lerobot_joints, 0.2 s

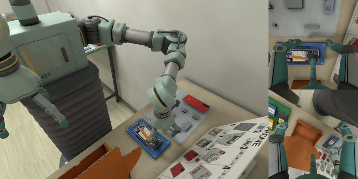R joints 151 27 -126 131 -66 71 145, 312 -120 299, 0 0 -100, 0 100 0, 142, tips 0 -82 147, 71 41 147, -71 41 147. L joints 84 39 -97 104 -135 106 62, 485 222 46, 0 14 -99, 87 49 7, 73, tips 0 45 146, 39 -22 146, -39 -23 147. Torso joints 399. Base. Camera 684 -86 608, -57 48 -66, 67 75 -4
{"right_j1.pos": 150.6, "right_j2.pos": 26.5, "right_j3.pos": -125.9, "right_j4.pos": 131.4, "right_j5.pos": -65.7, "right_j6.pos": 71.0, "right_j7.pos": 145.3, "right_grip.pos": 100, "right_thumb_x.pos": 0.0, "right_thumb_y.pos": -81.8, "right_thumb_z.pos": 146.7, "right_index_x.pos": 70.7, "right_index_y.pos": 40.8, "right_index_z.pos": 146.7, "right_middle_x.pos": -70.7, "right_middle_y.pos": 40.8, "right_middle_z.pos": 146.7, "left_j1.pos": 83.8, "left_j2.pos": 39.3, "left_j3.pos": -97.4, "left_j4.pos": 103.8, "left_j5.pos": -134.6, "left_j6.pos": 105.8, "left_j7.pos": 61.9, "left_grip.pos": 52, "left_thumb_x.pos": 0.0, "left_thumb_y.pos": 44.7, "left_thumb_z.pos": 146.3, "left_index_x.pos": 38.6, "left_index_y.pos": -22.1, "left_index_z.pos": 146.3, "left_middle_x.pos": -38.8, "left_middle_y.pos": -22.5, "left_middle_z.pos": 146.6, "t1.pos": 398.7, "forward.pos": 0.0, "left.pos": 0.0, "turn_left.pos": 0.0}

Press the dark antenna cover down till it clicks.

{"right_j1.pos": 150.6, "right_j2.pos": 26.6, "right_j3.pos": -125.9, "right_j4.pos": 131.4, "right_j5.pos": -65.8, "right_j6.pos": 71.0, "right_j7.pos": 145.3, "right_grip.pos": 100, "right_thumb_x.pos": 0.0, "right_thumb_y.pos": -81.8, "right_thumb_z.pos": 146.7, "right_index_x.pos": 70.7, "right_index_y.pos": 40.8, "right_index_z.pos": 146.8, "right_middle_x.pos": -70.7, "right_middle_y.pos": 40.8, "right_middle_z.pos": 146.8, "left_j1.pos": 83.3, "left_j2.pos": 36.4, "left_j3.pos": -97.5, "left_j4.pos": 103.5, "left_j5.pos": -135.4, "left_j6.pos": 106.5, "left_j7.pos": 64.2, "left_grip.pos": 52, "left_thumb_x.pos": 0.0, "left_thumb_y.pos": 45.0, "left_thumb_z.pos": 146.3, "left_index_x.pos": 38.8, "left_index_y.pos": -22.1, "left_index_z.pos": 146.2, "left_middle_x.pos": -38.5, "left_middle_y.pos": -22.4, "left_middle_z.pos": 146.8, "t1.pos": 398.7, "forward.pos": 0.0, "left.pos": 0.0, "turn_left.pos": 0.0}
